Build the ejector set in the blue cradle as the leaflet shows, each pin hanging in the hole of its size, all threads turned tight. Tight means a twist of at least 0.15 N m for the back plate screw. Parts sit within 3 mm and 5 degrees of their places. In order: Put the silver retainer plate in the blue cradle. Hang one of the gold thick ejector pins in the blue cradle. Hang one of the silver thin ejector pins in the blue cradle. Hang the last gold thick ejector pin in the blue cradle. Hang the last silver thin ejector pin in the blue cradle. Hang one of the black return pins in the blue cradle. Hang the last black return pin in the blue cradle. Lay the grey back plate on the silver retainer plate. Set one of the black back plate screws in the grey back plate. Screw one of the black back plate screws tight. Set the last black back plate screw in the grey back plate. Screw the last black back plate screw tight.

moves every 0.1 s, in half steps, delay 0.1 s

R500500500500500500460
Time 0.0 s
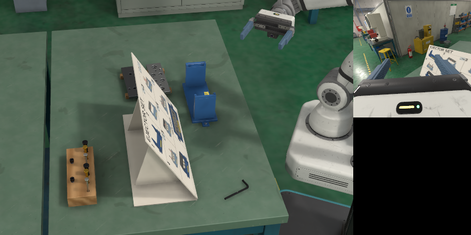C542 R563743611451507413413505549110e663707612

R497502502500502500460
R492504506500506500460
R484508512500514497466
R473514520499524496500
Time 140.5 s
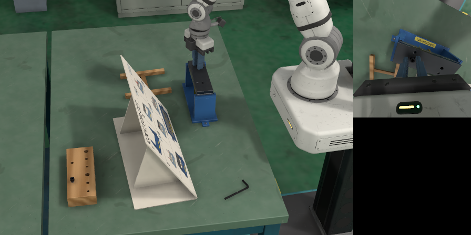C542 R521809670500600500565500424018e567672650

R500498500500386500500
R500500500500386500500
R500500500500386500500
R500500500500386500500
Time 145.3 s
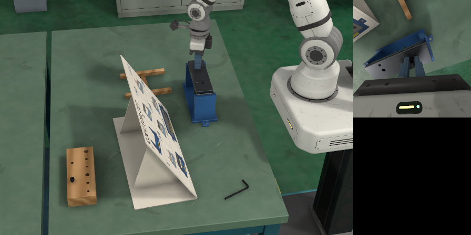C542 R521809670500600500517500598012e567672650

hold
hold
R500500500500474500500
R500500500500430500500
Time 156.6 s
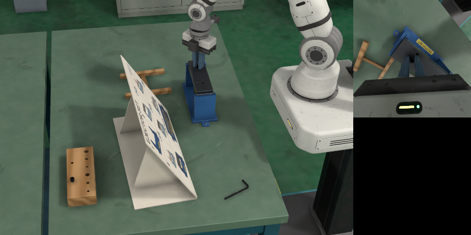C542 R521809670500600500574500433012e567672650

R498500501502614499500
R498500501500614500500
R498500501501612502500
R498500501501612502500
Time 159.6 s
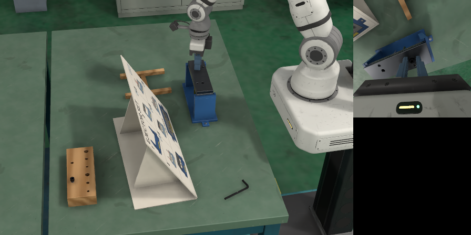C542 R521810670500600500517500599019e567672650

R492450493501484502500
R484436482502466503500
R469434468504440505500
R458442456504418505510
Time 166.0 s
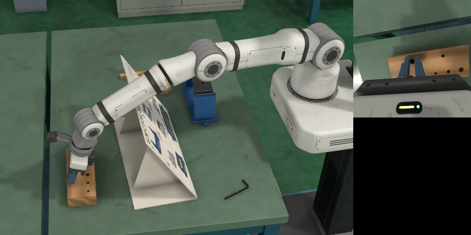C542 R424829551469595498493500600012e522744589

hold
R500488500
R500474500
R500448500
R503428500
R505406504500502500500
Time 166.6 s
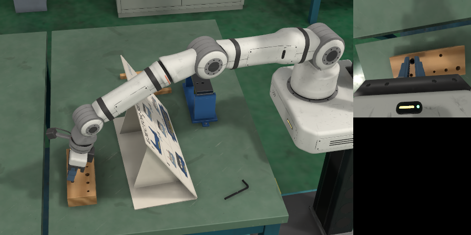C542 R424824551469595498493500600012e523741589

R510394510500504500500
R519390519500508500500
R526394525500512500500
R536400536500516500500
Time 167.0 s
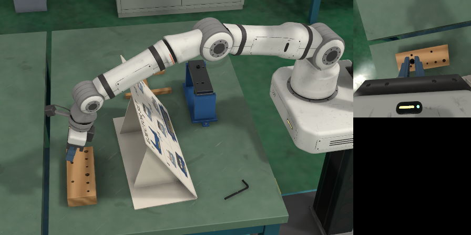C542 R426803553469595499495500600012e527725591

R544406542500520500500
R552414551502522499500
R558422559502526499500
R563428563502528499500
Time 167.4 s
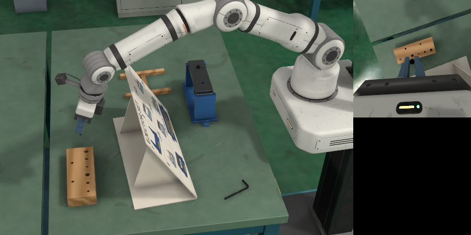C542 R434784561468595503509500600012e535704596

R565432564499530498500
R566436566499530498500
R567440567502530499500
R571444569502532499500
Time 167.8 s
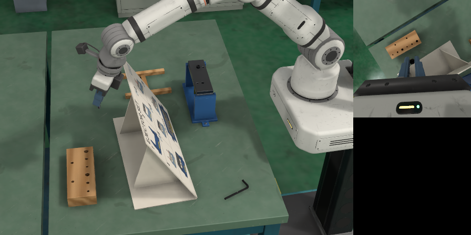C542 R447769575470595508529501596012e548687603

R575450572502534499500
R577460578502534499500
R577470578502534499500
R580482578500536500500
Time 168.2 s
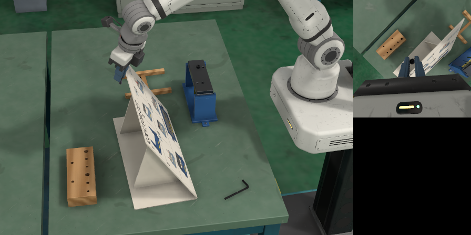C542 R463759589473595515550500586012e562674611

R581492580499538498500
R582506581500536497500
R581520580502536499500
R577534575502536499500
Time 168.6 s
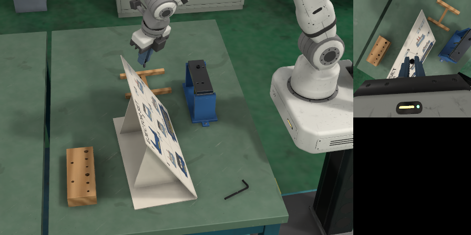C542 R479757606478595521570501571012e575666618

R576542573502534499500
R572548571500532500500
R573554568500532500500
R570560565502530499500
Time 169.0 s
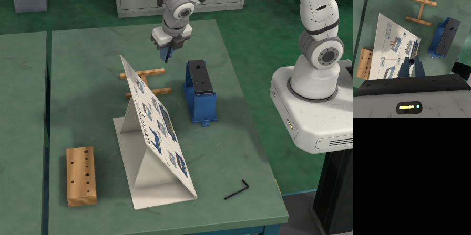C542 R495765621483595526586501552012e584663623

R566566563502530499500
R563568563500528500500
R565570561500528500500
R563572558500526500500
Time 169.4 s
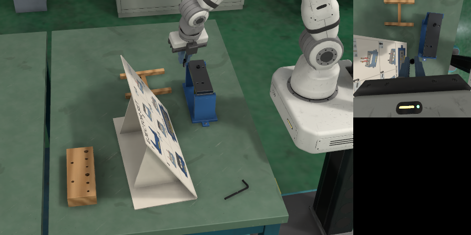C542 R509779635490595529595501532012e585662626

R556574553502526499500
R548572544502522499500
R536566533500516500500
R521550519500508500500
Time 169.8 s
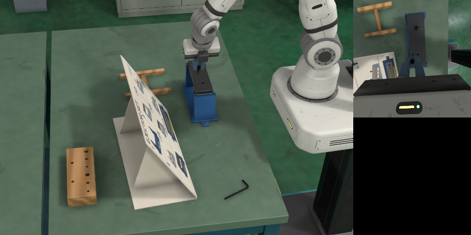C542 R521794646496595531599500514012e579664629

R512532509500504500500
R504516502
hold
hold
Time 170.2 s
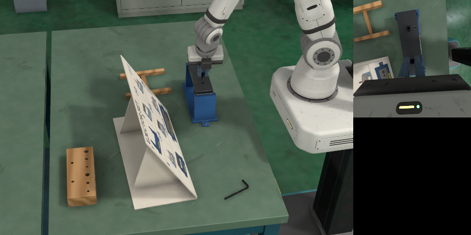C542 R524802649497595531600500510012e574666630

hold
R500504500
R499512498
R500516497
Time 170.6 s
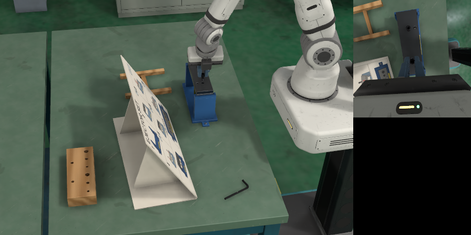C542 R524803649497595531599500510012e573666630

R500518497
R500516500
R500516500
R500514500
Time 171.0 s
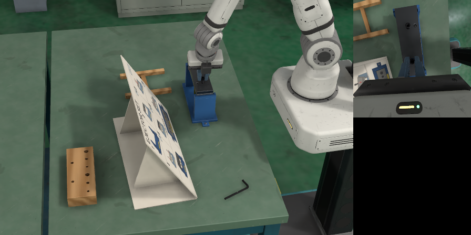C542 R524807648497595531599500510012e570668630

R500510500500500500510
hold
hold
hold
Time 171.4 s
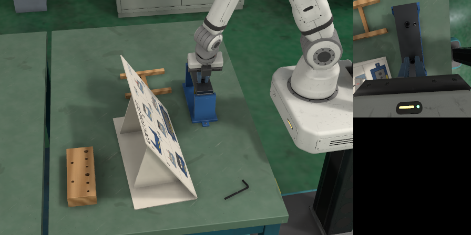C542 R524808648497595531600500510018e567669630

R500500500
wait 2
R500500500497500500500
R500498500493500500500
R502496499486500498500
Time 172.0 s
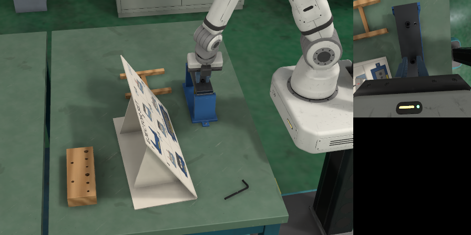C542 R524809648497595530599500510022e567669630

R503494498480500497500
R500494497476500498500
R500494497473500497500
R500494497475500496500
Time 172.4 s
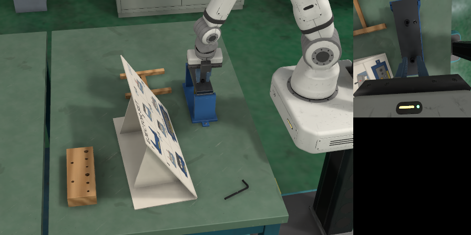C542 R524807648498598518600500510022e570668633

R500494497479500498500
R500494497484500499500
R499496498487500499500
hold
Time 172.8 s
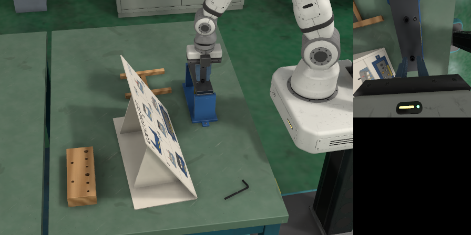C542 R524806648500600503600500510022e571667637

R500500500
hold
hold
R501504502
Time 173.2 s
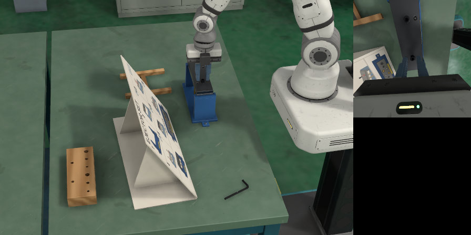C542 R524806647500600500600500510022e571668638

R501508502
R503512500
R503512500
hold
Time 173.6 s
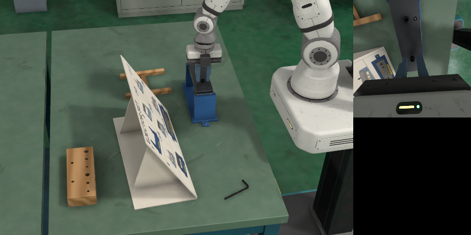C542 R524808648500600500600500510022e570668638

hold
hold
R500500500500500500478
hold
hold
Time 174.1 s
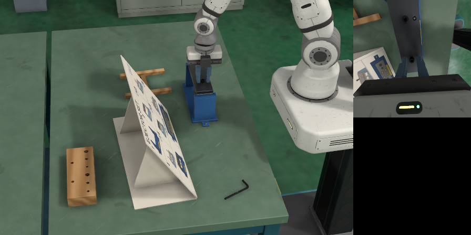C542 R525809648500600500600500510021e569669638

hold
hold
hold
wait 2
R500498500500544500500
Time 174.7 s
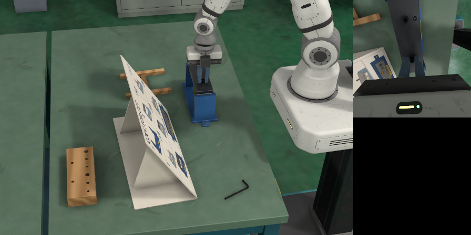C542 R524809648500600500600500510012e569669639

R500498500500588500500
R500500500502608499500
R500500500502610499500
R500498500500610500500
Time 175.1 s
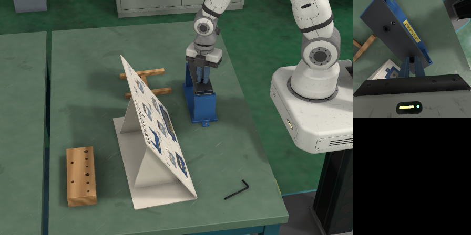C542 R524809648500600500588500452012e569669638

R500498500500610500500
R500498500500610500500
R500498500500610500500
R500498500500610500500
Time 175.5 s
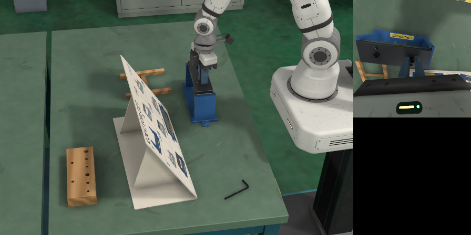C542 R524809648500600500527500404012e569669638

R500498500500610500500
R500498500502610499500
R500500500502610499500
R500500500501610502500
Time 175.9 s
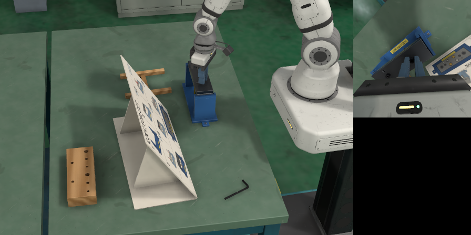C542 R524809648500600500451500413012e569669639

R500500500501610502500
R500500500500610500500
R500498500500610500500
R500498500500610500500
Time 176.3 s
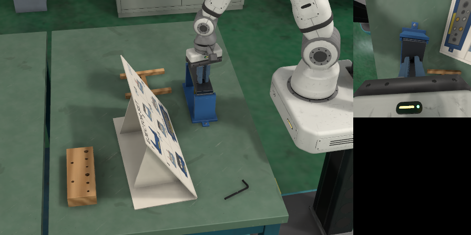C542 R524809648500600500403500474012e569669638

R500498500500610500500
R501500502500610500500
R501500502502610499500
R501500502502610499500
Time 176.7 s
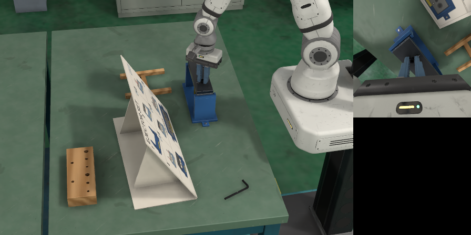C542 R524809648500600500414500551012e569669639

R501500502500610500500
R501498502500610500500
R501498502502604499500
R501498502502566499500
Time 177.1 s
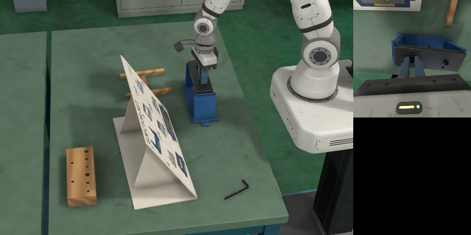C542 R524809648500600500476500597012e569669639

hold
R501498502500504500500
hold
hold
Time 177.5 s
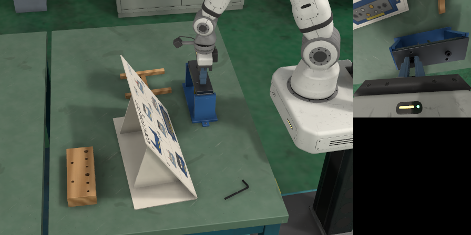C542 R524809648500600500496500600012e569669639

R501498502500500500510
R501498502500500500506
hold
R500500500
hold
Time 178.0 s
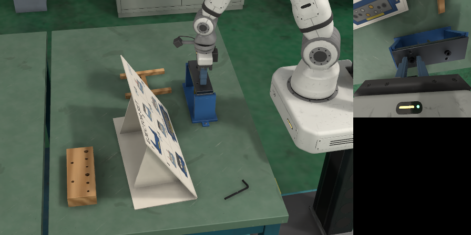C542 R524809648500600500496500600019e569669639

hold
R500500500500492500500
R500498500500454500500
R500498500500412500500
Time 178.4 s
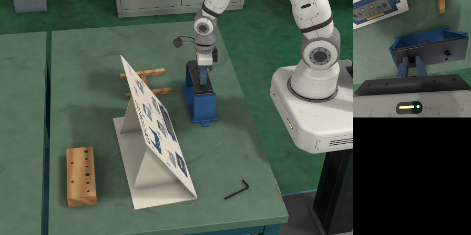C542 R524809648500600500494500600018e569669639

R500500500500390500500
R502500499500386500500
R500500500500386500500
R500500500498386501500
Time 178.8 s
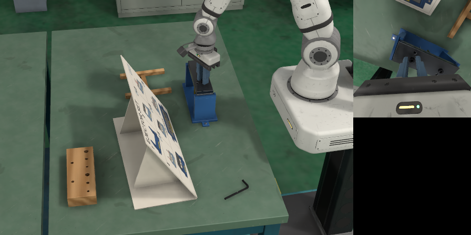C542 R524809648500600500430500572018e569669638

R500500500498386501500
R500500500500386500500
R500498500500386500500
R500500500499386498500
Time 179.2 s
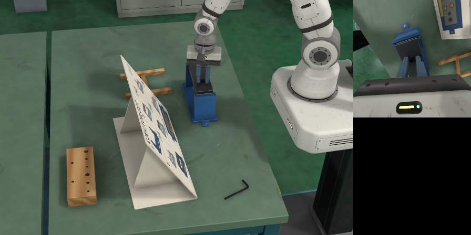C542 R524809648499600500400499498018e569669638

R501500502499386498500
R500500500500386500500
R500498500500386500500
R502498499500386500500
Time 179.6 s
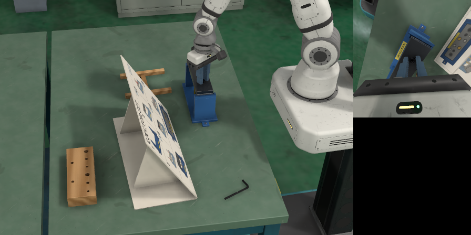C542 R524809648500600500434500425018e569669639

R500500500500386500500
R500500500500386500500
R500500500500386500500
R500500500500386500500
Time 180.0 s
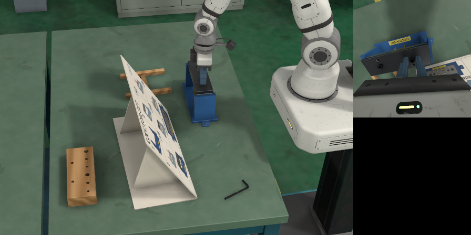C542 R524809648500600500509500400018e569669638

R500500500499386498500
R500500500499386498500
R500500500500386500500
R501500502498386501500
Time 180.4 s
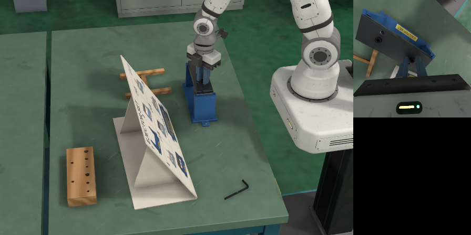C542 R524809648500600500579500439018e569669638

R500498500498386501500
R500500500500386500500
R500500500500386500500
R500500500500386500500
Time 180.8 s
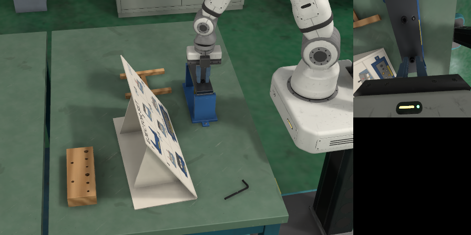C542 R524809648500600500599500517018e569669638

R500498500500386500500
R500498500500392500500
R500500500500430500500
hold
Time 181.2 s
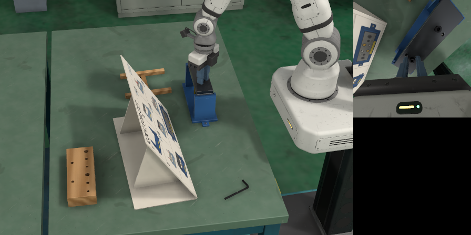C542 R524809648500600500556500583018e569669638

hold
R502500499500500500482
hold
hold
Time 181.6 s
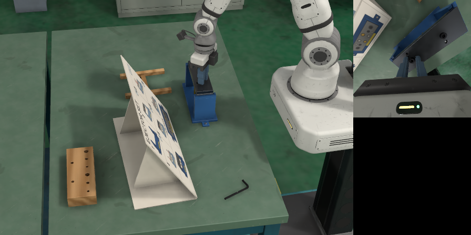C542 R524809648500600500546500589017e569669638

hold
R500498500500508500500
R500498500500546500500
R500500500500588500500
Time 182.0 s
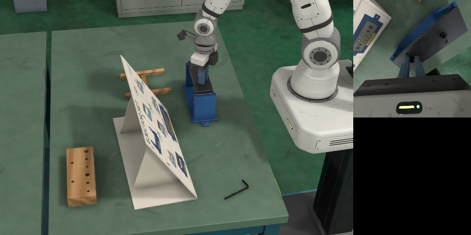C542 R524809648500600500547500588012e569669638

R500500500500610500500
R500500500500614500500
R500500500500614500500
R500498500500614500500
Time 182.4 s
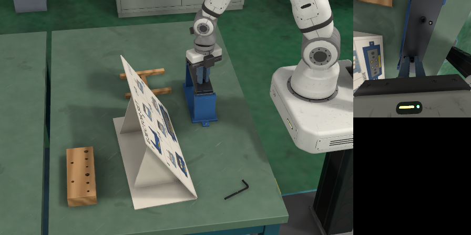C542 R524809648500600500593500536012e569669638

R501498502500614500500
R501500502502614499500
R501500502502614499500
R501500502502614499500
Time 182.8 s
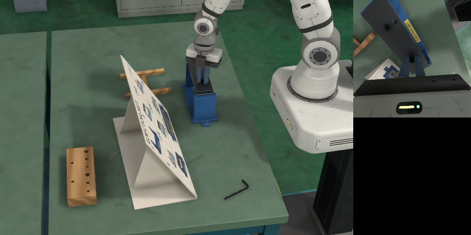C542 R524809648500600500590500456012e569669639

R501500502500614500500
R501500502500614500500
R501500502502614499500
R501500502502614499500
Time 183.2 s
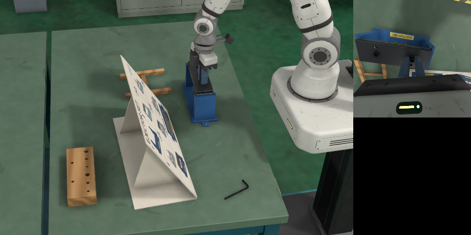C542 R524809648500600499529500404012e569669639

R501500502502614499500
R500500500500614500500
R500500500502614499500
R500498500502614499500
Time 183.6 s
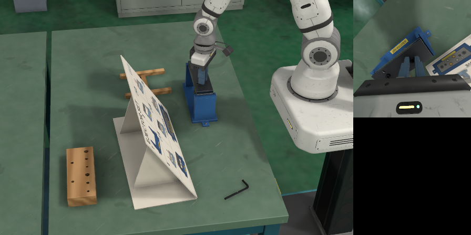C542 R524809648500600499450499414012e569669639

R500498500503614500500
R500500500501614502500
R500500500500614500500
R500500500500614500500
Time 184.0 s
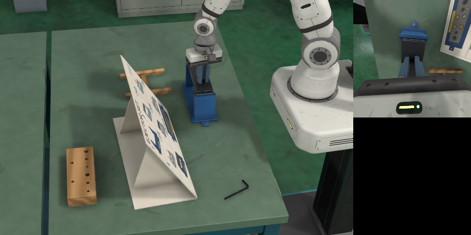C542 R524809648500600500402500478012e569669638

R500500500500614500500
R500500500500614500500
R500500500501614502500
R500500500503614500500
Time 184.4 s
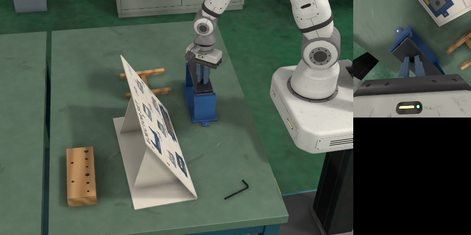C542 R524809648500600500417500556012e569669639

R500500500502614499500
R500498500500606500500
R500498500500568500500
R500498500500528500500
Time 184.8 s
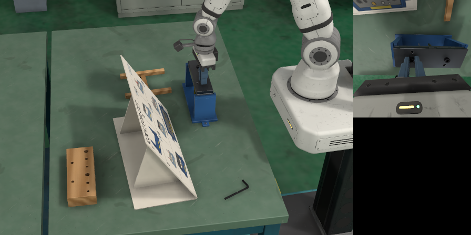C542 R524809648500600500483500599012e569669639

hold
hold
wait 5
R500498500500500500510
R500498500500500500505
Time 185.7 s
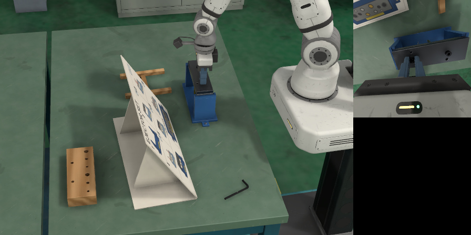C542 R524809648500600500495500600012e569669639

hold
hold
R501500502500476500500
R501500502500432500500
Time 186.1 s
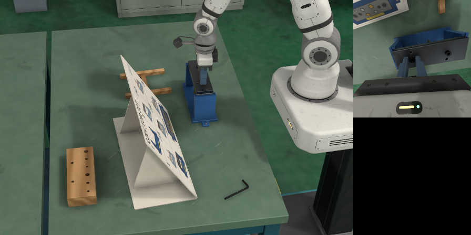C542 R524809648500600500494500600017e569669639

R502498499500398500500
R502498499500386500500
R500500500498386501500
R500500500498386501500
